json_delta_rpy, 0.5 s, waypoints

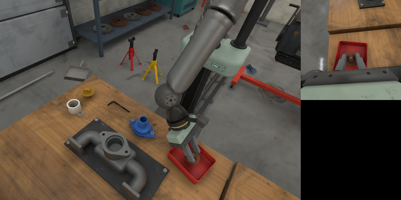R 608 237 55, 1 63 -78, 100 -2 0, 30. Base. Camera 944 229 583, -60 -33 -73, -58 81 11

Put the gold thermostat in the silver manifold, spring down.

{"arm": {"position": {"x": -0.6, "y": -17.2, "z": 22.8}, "rotation": {"roll": -1.5, "pitch": 0.0, "yaw": 0.3}}, "base": {"forward": 0.1, "left": 0.0, "turn_left": 0.0}}
